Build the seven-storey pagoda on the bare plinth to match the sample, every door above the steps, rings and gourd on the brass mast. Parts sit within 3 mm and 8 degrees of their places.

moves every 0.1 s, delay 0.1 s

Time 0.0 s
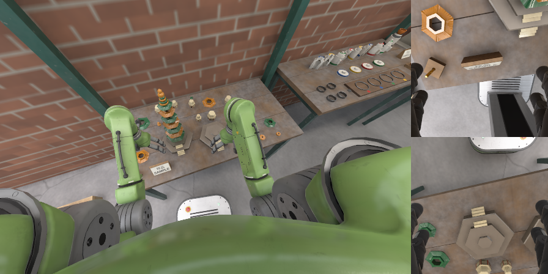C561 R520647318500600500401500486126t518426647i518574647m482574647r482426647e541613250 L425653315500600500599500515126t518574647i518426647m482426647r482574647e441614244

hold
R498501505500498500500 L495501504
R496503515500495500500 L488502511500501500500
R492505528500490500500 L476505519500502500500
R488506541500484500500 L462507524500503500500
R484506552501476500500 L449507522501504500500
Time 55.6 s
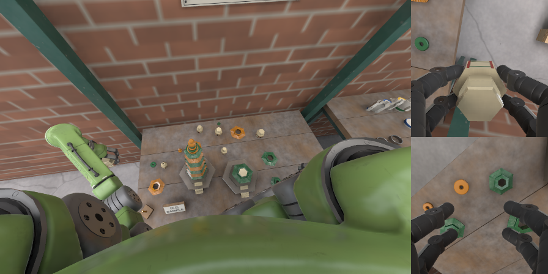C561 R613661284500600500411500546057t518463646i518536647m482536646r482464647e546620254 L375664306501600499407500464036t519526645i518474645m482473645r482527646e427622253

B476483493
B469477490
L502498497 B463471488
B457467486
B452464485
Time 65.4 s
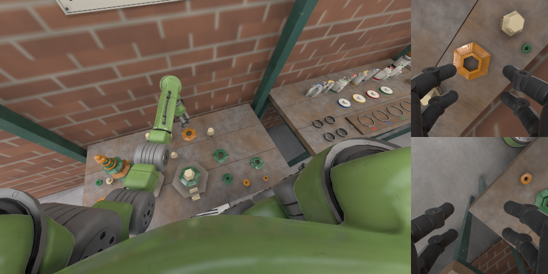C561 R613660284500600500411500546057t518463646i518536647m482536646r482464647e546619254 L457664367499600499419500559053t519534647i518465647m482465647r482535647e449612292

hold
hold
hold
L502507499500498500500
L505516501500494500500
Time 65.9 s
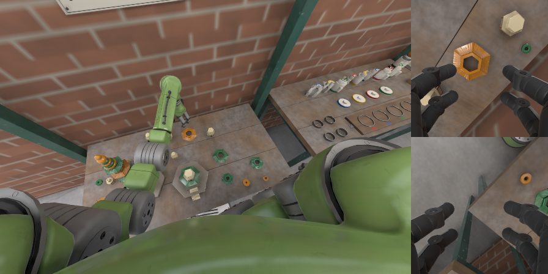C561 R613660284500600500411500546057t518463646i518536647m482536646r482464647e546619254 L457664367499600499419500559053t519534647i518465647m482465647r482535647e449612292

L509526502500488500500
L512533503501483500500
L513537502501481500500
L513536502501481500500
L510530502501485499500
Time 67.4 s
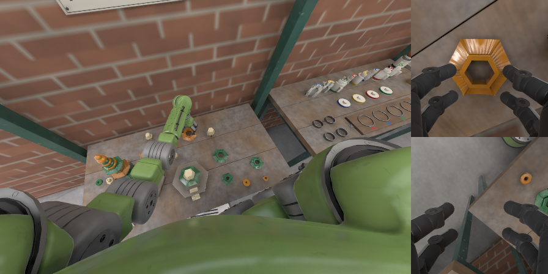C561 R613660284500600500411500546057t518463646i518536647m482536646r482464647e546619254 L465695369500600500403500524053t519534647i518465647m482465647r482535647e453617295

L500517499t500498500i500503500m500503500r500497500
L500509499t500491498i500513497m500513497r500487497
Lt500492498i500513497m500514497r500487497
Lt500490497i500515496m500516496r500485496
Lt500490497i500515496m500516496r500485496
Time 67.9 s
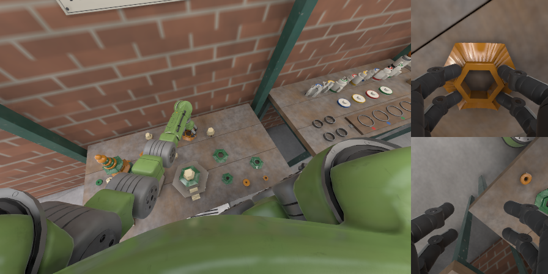C561 R613660284500600500411500546057t518463646i518536647m482536646r482464647e546619254 L465702369500600500403500524040t519528646i518472646m482471646r482529646e453617297

Lt500489497i500516496m500517495r500484496
Lt499489497i500518495m500518495r500483495
Lt499488497i500519495m500520495r500481495
Lt499487496i500520494m500521494r500480494
L499501499t500486496i500521494m500522494r500479494
L499494499t500485496i500523493m500523493r500478494
L500484498500499501500t500484495i500524492m500524492r500477493
L500472494501498500500t500483495i500525492m500525492r500475492
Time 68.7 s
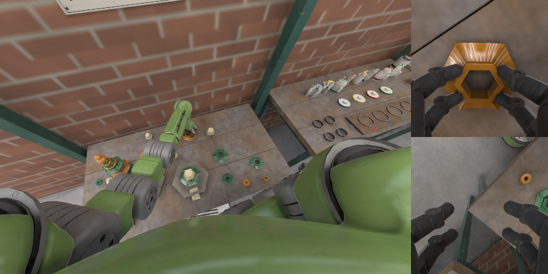C561 R613660284500600500411500546057t518463646i518536647m482536646r482464647e546619253 L465701369500600500403500524039t519527646i518473646m482472646r482528646e453617296

L501465485500497500500t499482494i500526491m500526491r500474491
L501460473499494500500t499481493i500527490m500527490r500473490
L502458463499492500500i500528490m500529490r500472490
L503460456499490500500
L504462451499489500500
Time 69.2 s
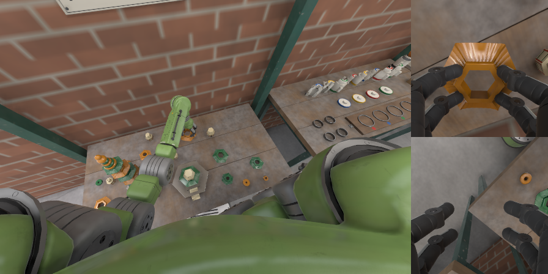C561 R613660284500600500411500546057t518463646i518536647m482536646r482464647e546619254 L466681356500600501401500514038t519527646i518473646m482473646r482527646e451621282

L504466448499488500500e496501457
L505470446498487500500
L506475444498486500500
L506479441498486500500
L507486439498487500500
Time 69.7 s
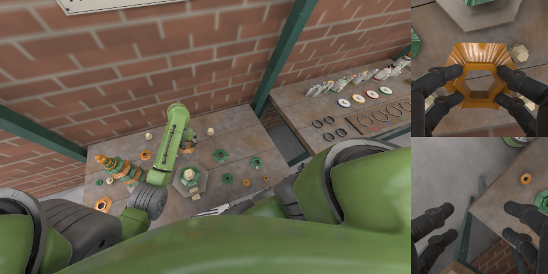C561 R613660284500600500411500546057t518463646i518536647m482536646r482464647e546619254 L469665328500600502401500490038t519527646i518473646m482473646r482527646e448621258

L507493440498488500500
L506500444498490499500
L505505449499492499500
L503508460499495500500e485500470
L501509472498497500500e489504481
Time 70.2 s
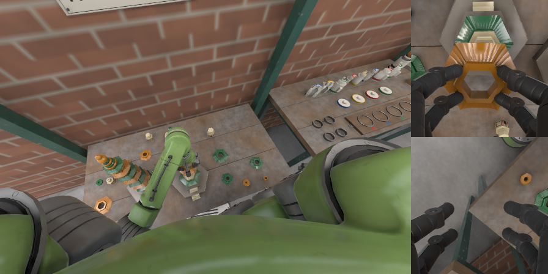C561 R613660284500600500411500546057t518463646i518536647m482536646r482464647e546619254 L472663299500600502404501472038t519527646i518473646m482473646r482527646e440617232

L501506486e495503492
Le499501498
hold
hold
L500505499
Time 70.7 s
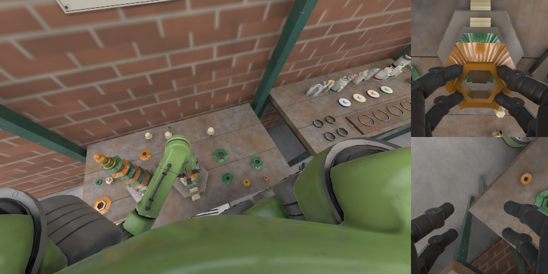C561 R613659284500600500411500546057t518463646i518536647m482536646r482464647e546618254 L472664294500600501405500470038t519527646i518473646m482473646r482527646e437617227

L500509498500499500500
L500510499
L500510500
L500513500
L500515500
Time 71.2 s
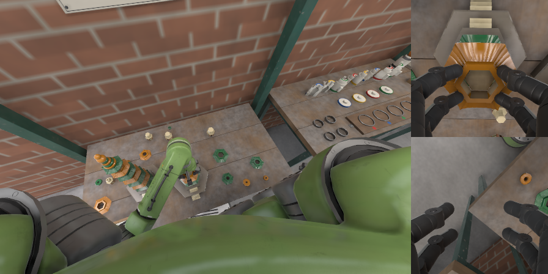C561 R613659284500600500411500546057t518463646i518536647m482536646r482464647e546618254 L472668294500600501405500469038t519527646i518473646m482473646r482527646e437619226

L500515500
L499512499
L500507499
hold
hold
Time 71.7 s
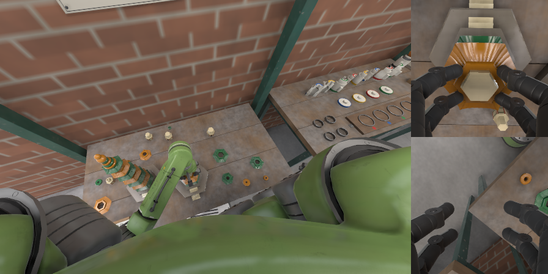C561 R613659284500600500411500546057t518463646i518536647m482536646r482464647e546618254 L472674294500600501405500469038t519527646i518473646m482473646r482527646e437622226

Lt500485495i500522493m500522493r500478493
Lt500495499i500508499m500508499r500492499
L499502499t500501500i500499500m500499500r500501500
L499500499t500501500i500499500m500499500r500501500
L500493500t500501500i500499500m500498500r500501500
L500485501t500502500i500498500m500498500r500502500
L499484507t500505500i500496500m500495500r500504500
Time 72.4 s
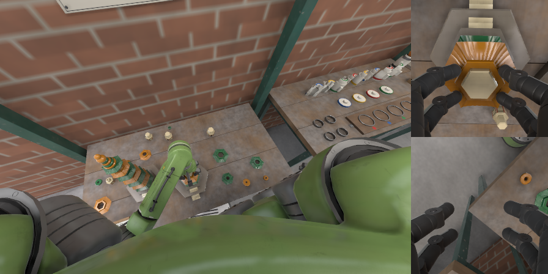C561 R613659284500600500411500546057t518463646i518536647m482536646r482464647e546618254 L472671294500600501405501469043t519529646i518471646m482470647r482530646e437621226

L498488516i500496500r500504500
L497492531t499503500i500497500r500503500
L496496546500499500500i500500501m500501500r500500501
L496502557500498500500t500496500i500507499m500507499r500493499
L496507563500498500500t500498500i500501500m500502500r500499500
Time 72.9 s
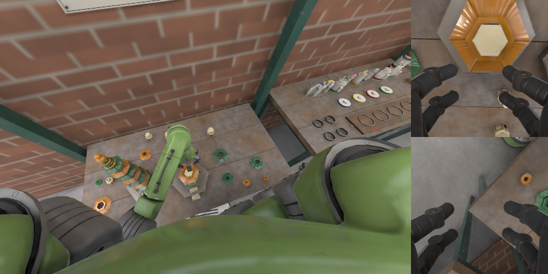C561 R613659284500600500411500546057t518463646i518536647m482536646r482464647e546618254 L471667309500600500405500468051t518534646i518467647m482467647r482533647e443619237

L497513565501498500500t500495500i500507499m500507499r500494499
L498518564501498501500t500501501i500498501m500498501r500502501
L500523562501497500500
L501525561t500502500
L501524558502498500500i500498500
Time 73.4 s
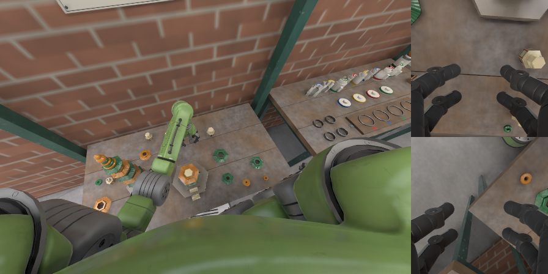C561 R613659284500600500411500546057t518463646i518536647m482536646r482464647e546618254 L470676343500600498407499464046t518532647i518470647m482469647r482531647e451619267

L501521553
L501516541503499500500
L501510529
L501505515
hold
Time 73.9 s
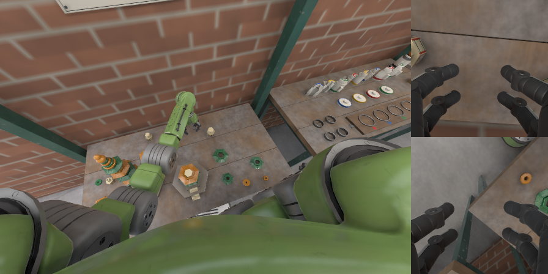C561 R613659284500600500411500546057t518463646i518536647m482536646r482464647e546618254 L471684366500600499407500463048t518532646i518468647m482468647r482531647e454614291

hold
hold
L500500500 B500500499
B501497489
B502492472
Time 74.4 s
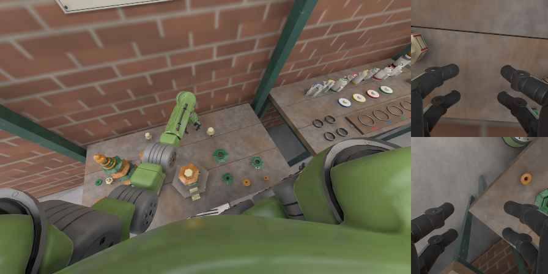C561 R613659284500600500411500546057t518463646i518536647m482536646r482464647e546618254 L471684366500600500407500463048t518532646i518468647m482468647r482531647e455614291

B504487456
B504485449
B504486453
B503490466
hold
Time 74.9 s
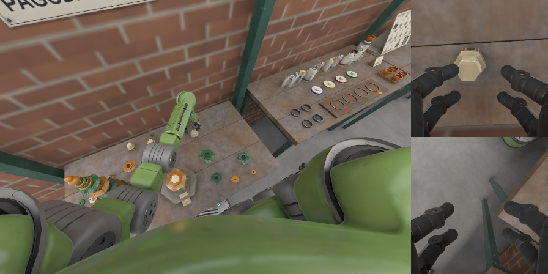C561 R613660284499600500411500546057t518463646i518536647m482536646r482464647e544618254 L471684366500600500407500463048t518532646i518468647m482468647r482531647e452614290

hold
hold
L499500499
hold
hold
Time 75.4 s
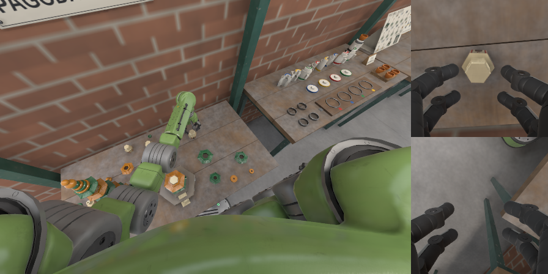C561 R613659284500600500411500546057t518463646i518536647m482536646r482464647e546618254 L471684366500600500407500463048t518532646i518468647m482468647r482531647e455614291

hold
hold
L500511499
L500522500
L500531500
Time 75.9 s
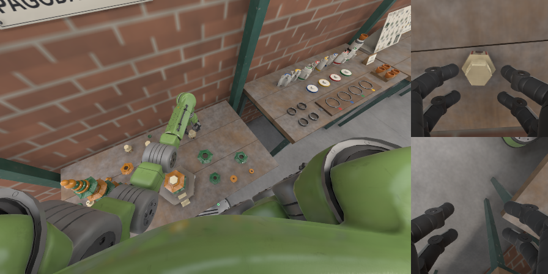C561 R613659284500600500411500546057t518463646i518536647m482536646r482464647e546618254 L471688366500600500407500463048t518532646i518468647m482468647r482531647e455614292

L500534500t500498501i500503500m500504500r500497500
L500530499t500492501i500509500m500509500r500491500
L500520499t500497500i500502500m500502500r500498500
L500510499t500493498i500510498m500510498r500490498
Lt500489496i500516495m500517494r500483495
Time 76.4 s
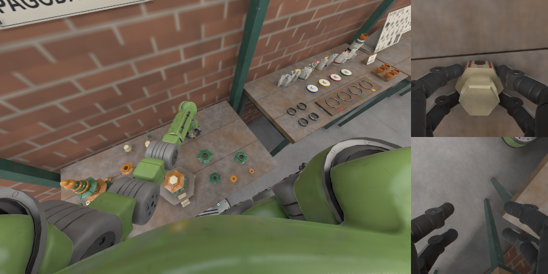C561 R613659284500600500411500546057t518463646i518536647m482536646r482464647e546618254 L471702366500600500407500463038t518527647i518473647m482473647r482527647e455616294

Lt500485495i500523492m500524491r500477492
Lt500490497i500516495m500518494r500482494
Lm500517495
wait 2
L500491500
L499481499
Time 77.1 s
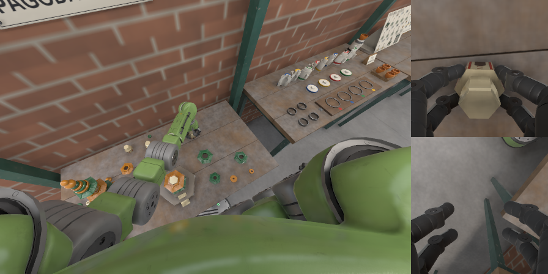C561 R613659284500600500411500546057t518463646i518536647m482536646r482464647e546618254 L471702366500600500407500463032t519524646i518476646m482475646r482525646e455617294

L497471494t500490497i500516495m500518495r500481494
L495465486500501500500
L491460475t500488496i500519494m500520493r500479493
L488460463499502500500t499486495i500521492m500523491r500476491
L485464454499502500500i500522492m500524491r500475491
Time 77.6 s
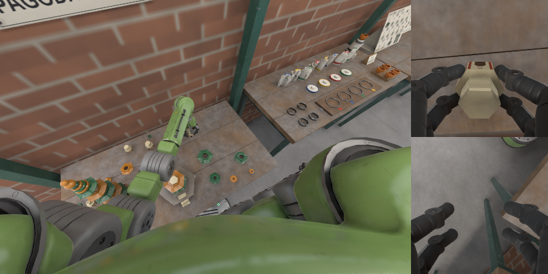C561 R613659284500600500411500546057t518463646i518536647m482536646r482464647e546618254 L468684359500600501407501464032t519524646i518476646m482476646r482525646e453618285

L483468450499502500500
L483472447498502500500
L483474447498502501500
L485476451498502501500e491497458
L487478456498502500500
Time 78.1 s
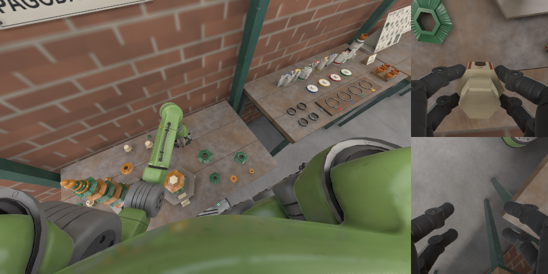C561 R613659284500600500411500546057t518463646i518536647m482536646r482464647e546618254 L460668332500600502406501467032t518524646i518477646m482476646r482525646e447619259

L489482467
L492487478
L496493488
hold
hold
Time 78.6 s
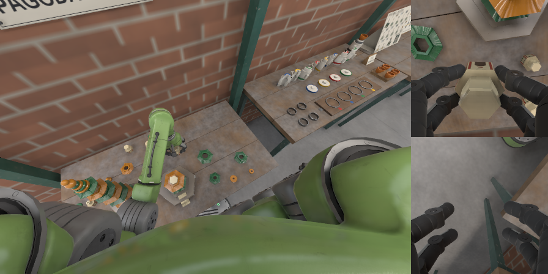C561 R613659284500600500411500546057t518463646i518536647m482536646r482464647e546618254 L456660319500600501405501468032t518524646i518477646m482476646r482525646e444616245

hold
hold
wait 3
L500501499
hold
hold
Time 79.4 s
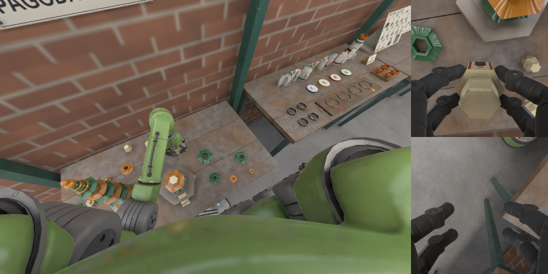C561 R613659284500600500411500546057t518463646i518536647m482536646r482464647e546618254 L456661319500600500405500468032t518524646i518477646m482476646r482525646e444616245

hold
B496499503
B484496513
B469491526
B457486537
B451484541
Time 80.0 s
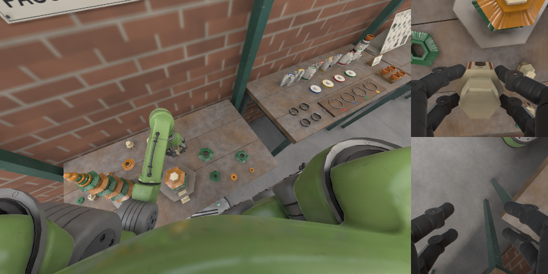C562 R614659283500600499411500546057t518463646i518536647m482536646r482464647e547618251 L456661318500600499405500468032t518524646i518477646m482476646r482525646e445616243

B452485540
B460488534
B474492523
L498502504 B489497510
hold
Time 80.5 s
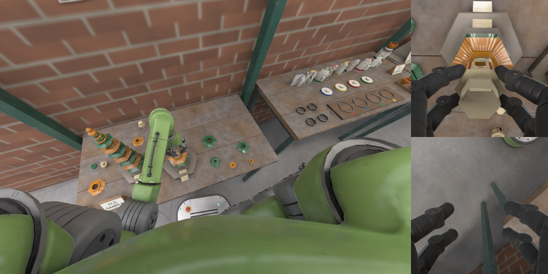C561 R613659285500600501411499546057t518463646i518536647m482536646r482464647e545618256 L456660320500600500405500468032t518524646i518477646m482476646r482525646e444616247

hold
hold
hold
hold
hold
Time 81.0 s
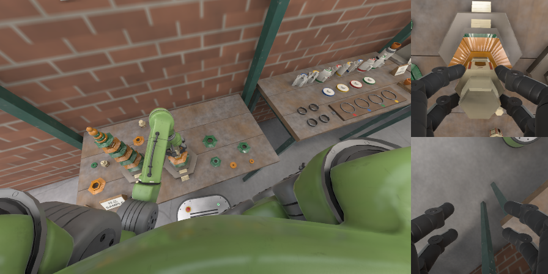C561 R613659284500600500411500546057t518463646i518536647m482536646r482464647e546618254 L456661319500600500405500468032t518524646i518477646m482476646r482525646e444616245

hold
L499502500
L500509500
L500517499
L500516499
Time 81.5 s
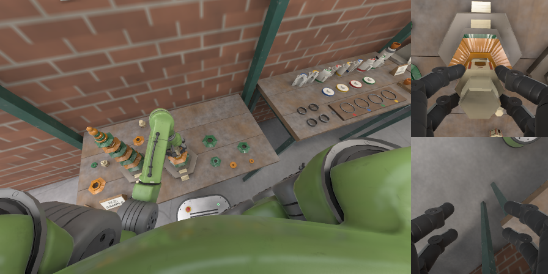C561 R613659284500600500411500546057t518463646i518536647m482536646r482464647e546618254 L456662319500600500405500469032t518524646i518477646m482476646r482525646e444617245

L499510500
L500506500
L500506500
L500506500
L500506500
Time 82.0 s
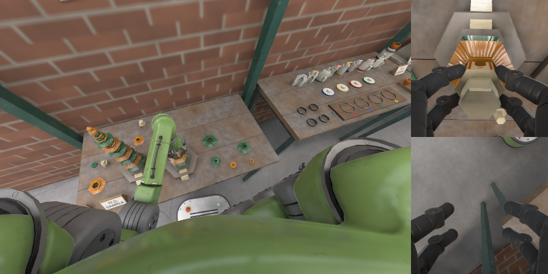C561 R613659284500600500411500546057t518463646i518536647m482536646r482464647e546618254 L456668319500600500405500469032t518524646i518477646m482476646r482525646e444620245

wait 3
Lt500489497i500516495m500518495r500481494
Lt500496499i500506498m500506498r500493498
Lt500501500i500499500m500499500r500501500
L500499500t500501500i500499500m500499500r500501500
L500492500t500502500i500499500m500499500r500501500
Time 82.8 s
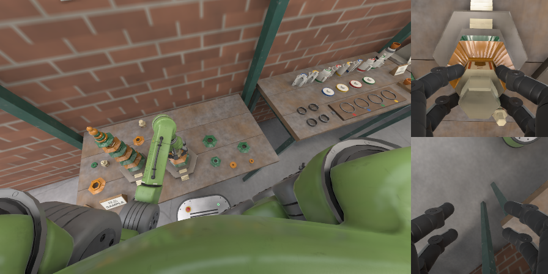C561 R613659284500600500411500546057t518463646i518536647m482536646r482464647e546618254 L456669319500600500405500469035t519525646i518475646m482474646r482526646e444620245

L500482500t500502500i500498500m500498500r500502500
L500472499t500505500i500495500m500495500r500505500
L500468500t500503500i500496500m500497500r500503500e501487505
L505473504500501500500t500503500i500496500m500496500r500504500e502492511
L512480510r500502500e504494517
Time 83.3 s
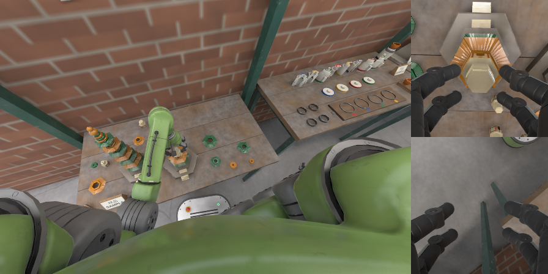C561 R613659284500600500411500546057t518463646i518536647m482536646r482464647e546618254 L456657320500600501405500469044t519530646i518470646m482470646r482530646e444616246

L524488520499503500500t500502500
L534494529499504500500
L541506534500506500500
L544518535501507500500
L542529533501508500500
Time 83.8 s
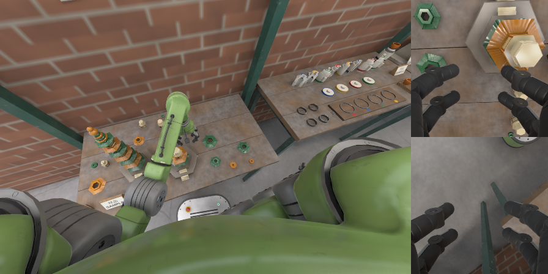C561 R613659284500600500411500546057t518463646i518536647m482536646r482464647e546618254 L472655333499600499403499476048t519532646i518469646m482468646r482532646e450613261

L539537530501508499500
L535543527502509499500
L533546525502509499500
L531544523502507499500
L527539521502506499500
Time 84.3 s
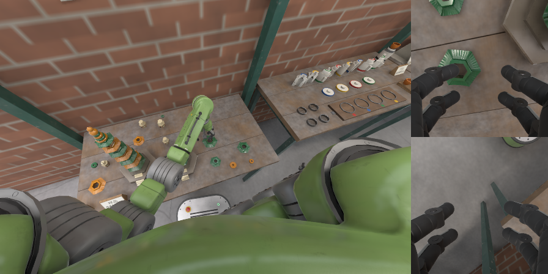C561 R613659284500600500411500546057t518463646i518536647m482536646r482464647e546618254 L492676348499600498400499491048t519532646i518468646m482468646r482532646e460617278

L521530517502505499500
L515521512
L508511506
hold
hold
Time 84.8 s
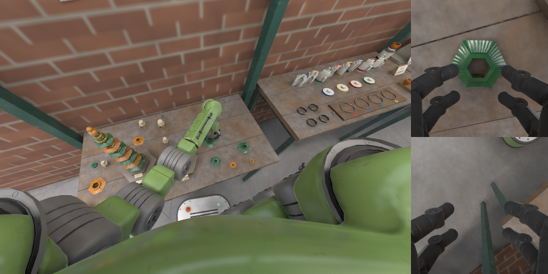C561 R613660284500600500411500546057t518463646i518536647m482536646r482464647e546618254 L501687355499600499400499496048t519532646i518468646m482468646r482532646e467616287

hold
L499510499
L499520500
L500528500501500499500
L500529500t500498500i500502500m500503500r500497500
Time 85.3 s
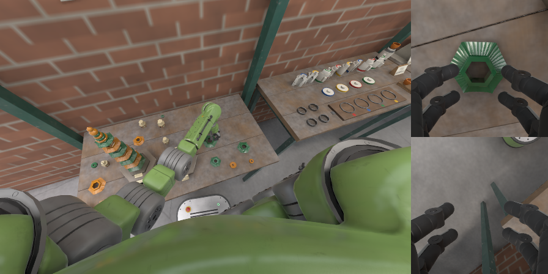C561 R613659284500600500411500546057t518463646i518536647m482536646r482464647e546618254 L501693355500600500400500496048t519532646i518468646m482468646r482532646e467617287

L499526499t500493500i500508500m500508500r500492500
L500518500t500498500i500501500m500501500r500499500
L500509499t500495499i500509498m500509498r500491498
Lt500488497i500519495m500519495r500481495
Lt500480494i500529490m500529490r500471490
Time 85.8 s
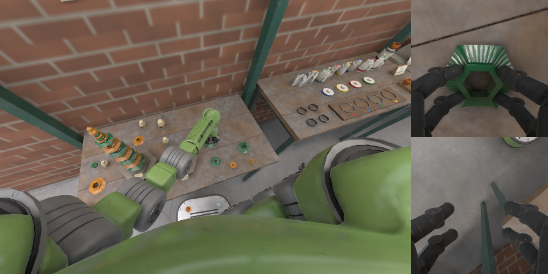C561 R613660284500600500411500546057t518463646i518536647m482536646r482464647e546618254 L501702356500600501400500496038t519527646i518473646m482474646r482527646e468619289

Li500528490m500527490r500472490
hold
hold
L499494498
L498482498
L497466495500498500500
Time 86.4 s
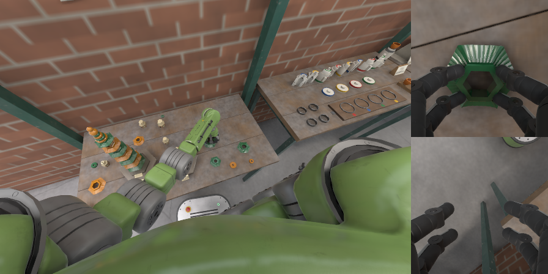C561 R613659284500600500411500546057t518463646i518536647m482536646r482464647e546618254 L501700355500600500400500496035t519525646i518475646m482476646r482525645e468619288

L493455489500496500500
L488448482500495500500
L482444478500494500500
L476444476499493500500
L471446475499492500500
